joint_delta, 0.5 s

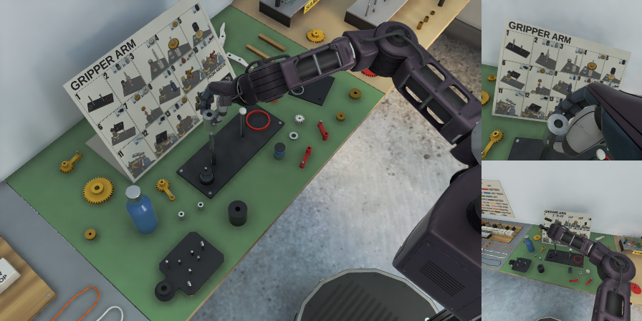R joints 101 14 -94 85 63 -69 103, 601 78 212, 11 40 -91, 96 -29 -1, 23, tips 13 21 104, 20 56 105, 5 57 105, -9 36 47, -18 35 42. Torso joints 555. Base. Camera 121 480 1022, 37 -38 -85, -72 -69 0

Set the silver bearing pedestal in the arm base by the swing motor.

R490499496501492502504485t502519495i498490497m500490496r500500500l500500500
